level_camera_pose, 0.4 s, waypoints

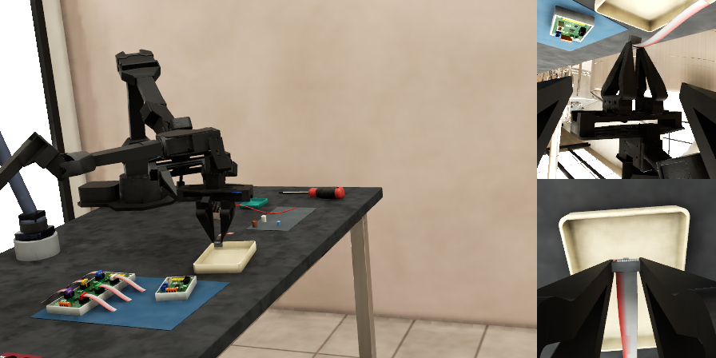R -145 455 1551, -3 100 2, -98 -4 21, 16. L -198 387 1661, 29 51 -81, 94 1 35, 66. Camera 1376, -2 22 98, 100 9 0
R464614638497600502402496521016 L450597665529551419594501535066

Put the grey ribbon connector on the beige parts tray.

R464615638497600502402497520006 L450597665529551419594501534065
